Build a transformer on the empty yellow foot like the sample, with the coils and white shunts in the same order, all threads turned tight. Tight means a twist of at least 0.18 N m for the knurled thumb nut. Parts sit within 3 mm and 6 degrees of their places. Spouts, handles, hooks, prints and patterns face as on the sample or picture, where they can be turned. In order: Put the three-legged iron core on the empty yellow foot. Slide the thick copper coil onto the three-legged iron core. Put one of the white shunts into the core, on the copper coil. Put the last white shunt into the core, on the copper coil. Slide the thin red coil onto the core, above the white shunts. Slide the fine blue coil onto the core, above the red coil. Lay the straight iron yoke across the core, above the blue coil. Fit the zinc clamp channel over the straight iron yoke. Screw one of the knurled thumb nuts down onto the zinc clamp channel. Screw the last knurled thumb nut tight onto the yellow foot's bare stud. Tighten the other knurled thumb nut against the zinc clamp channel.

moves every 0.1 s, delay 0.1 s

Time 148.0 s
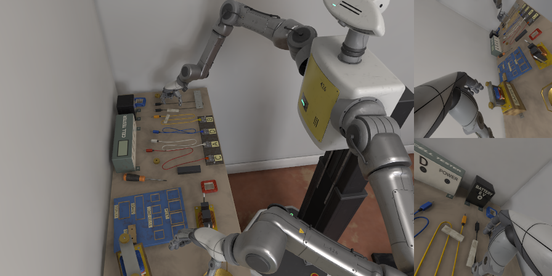C545 R454766576500600500403500525047t512508634i516594635m507547580r489543572e533648587 L492694329456587476561508421104t509510633i525388635m506387635r489387631e611669300

hold
hold
hold
R501505500500499500500
R501511500500497500500
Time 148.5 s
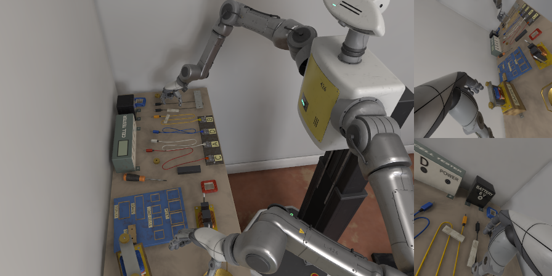C545 R454766575500600500403500525047t512508634i516594635m507547580r489543572e532649587 L492694329456587476561508421104t509510633i525388635m506387635r489387631e611668300

R502517500500496500500
R501520500500496500500
R501519500
R501514500
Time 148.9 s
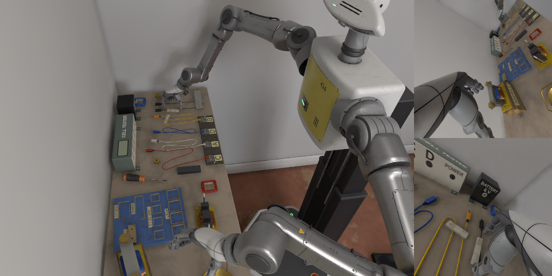C545 R454773575501600500402501520047t512508634i516594635m507547580r489543572e533657586 L492694329456587476561508421104t509510633i525388635m506387635r489387631e611669300

R502506500
hold
hold
Rt500502498i500498498
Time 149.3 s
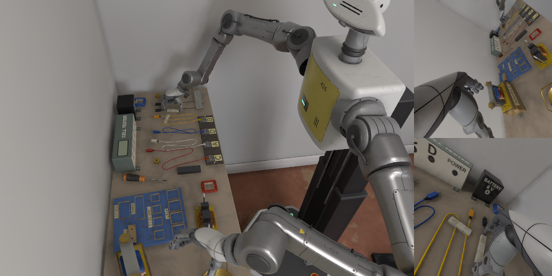C545 R454776575500600500402500520047t512508634i516595635m507547580r489543572e533659586 L492694329456586476561509421104t509510633i525388635m506387635r489387631e611669300

Rt501505495i500495495
R501501500t501505495i500494495
Rt501504495i500495495
Rt501503497i500497497
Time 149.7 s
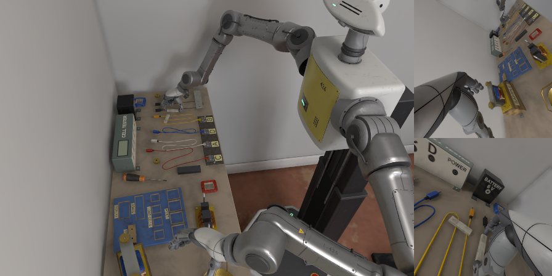C545 R454776575501600500402501520040t513512629i516590630m507547580r489543572e533659586 L491694329456587476561508421104t509510633i525388635m506387635r489387631e611669300

Rt500503501i501497501r500500499
Rt500505502i501494502m500500497r500500497
Rt500505502
Rt500506499i500494499m500500496r500500497
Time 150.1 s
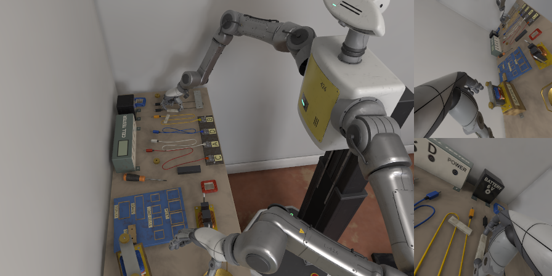C545 R454776575501600500402500520037t513514629i516587630m507547578r489543570e533659586 L492694329456587476561508421104t509510633i525388635m506387635r489387631e611668300

Rt500505498m500500497r500500497
Rt500505498m500500497r500500497
Rt500505499i501495499m500500497r500501498
R501496500
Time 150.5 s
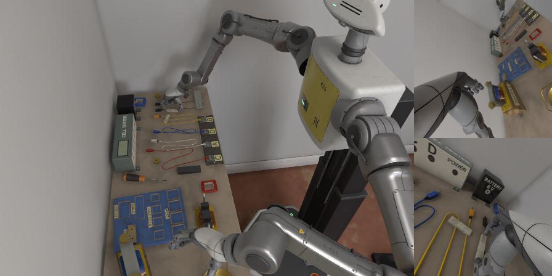C545 R454776575501600500402501520036t513515628i516587630m507547574r489544566e533659586 L492694329456587476561508421104t509510633i525388635m506387635r489387631e611669300

R501490500
R501482500
R501474501t500502499i500498499m500500499r500501498e499476502
R501462500t499503499i500497499m500501498e499464502
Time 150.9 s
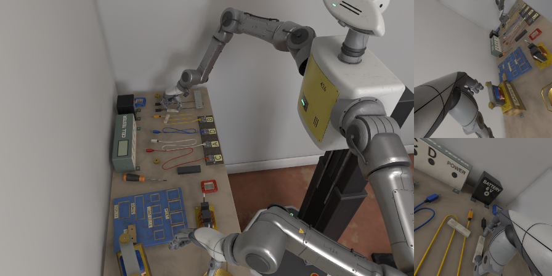C545 R454771575501600500402500520029t514520628i517582629m507547573r489544565e533652587 L492694329456587476561508421104t509510633i525388635m506387635r489387631e611669300

R501461500t500497497i499503497m500500508r500499506e501464502
R501476500t500499495i499502495e501480501
Ri499501496e499494499
Rt500501498i500497498
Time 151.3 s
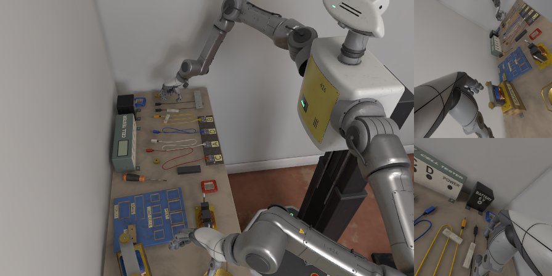C545 R454759575500600500402500520029t514519623i516583624m507547580r490544570e534643588 L492694329456586476561509421104t509510633i525388635m506387635r489387631e611669300

Rt500502500i500496500
R501499500t501503500i501495500
Ri501495500
Rt500497500i500505500
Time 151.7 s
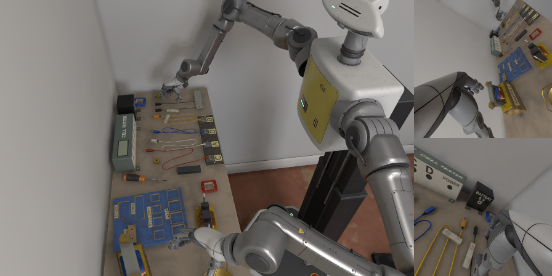C545 R454760575501600500402501520025t515521622i517578624m507547581r489544571e534643588 L491694329456587476561508421104t509510633i525388635m506387635r489387631e611669300

Rt498493504i499510504
Rt498490507i499513507 L501499500
Rt497487510i500508509
Rt498493507i500507507
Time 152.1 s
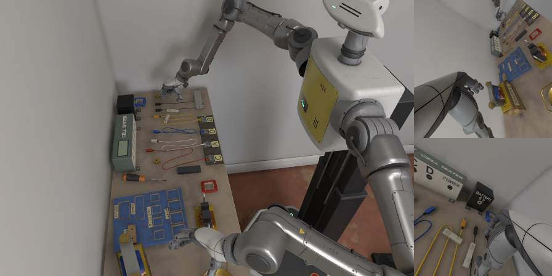C545 R454759575501600500402501520039t513513628i516589630m507547581r489544571e534643588 L492694329456586476561508421104t509510633i525388635m506387635r489387631e610669300

Rt499494504
Rt500500501
Rt500501500
Rt500501500
